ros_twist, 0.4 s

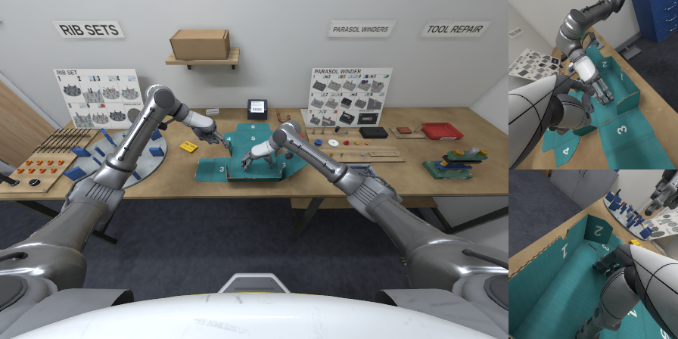R 621 -17 11, 1 3 -100, -1 100 3, 104, tips 9 -11 132, 25 113 135, 7 113 135, -11 113 132. L 629 181 145, 1 -3 -100, -10 99 -3, 0, tips 27 -85 102, 31 -119 131, 6 -44 71, -11 -41 63. Base. Head 0 52. Camera 127 1 623, 62 0 -78, 0 -100 0

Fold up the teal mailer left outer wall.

right_twist: {linear: {x: 0.000, y: 0.000, z: 0.000}, angular: {x: 0.00, y: 0.00, z: 0.00}}
right_gripper: {position: 0.093}
right_thumb: {thumb_x: 0.000, thumb_y: 0.000, thumb_z: 0.000}
right_index: {index_x: 0.000, index_y: 0.000, index_z: 0.000}
right_middle: {middle_x: 0.000, middle_y: 0.000, middle_z: 0.000}
right_ring: {ring_x: 0.000, ring_y: 0.000, ring_z: 0.000}
left_twist: {linear: {x: 0.000, y: 0.023, z: 0.026}, angular: {x: 0.00, y: -0.01, z: 0.00}}
left_gripper: {position: 0.000}
left_thumb: {thumb_x: 0.000, thumb_y: 0.000, thumb_z: 0.000}
left_index: {index_x: 0.000, index_y: 0.000, index_z: 0.000}
left_middle: {middle_x: 0.000, middle_y: 0.000, middle_z: 0.000}
left_ring: {ring_x: 0.000, ring_y: 0.000, ring_z: 0.000}
cmd_vel: {linear: {x: 0.000, y: 0.000}, angular: {z: 0.000}}
head: {pan: 0.00, tilt: 0.00}
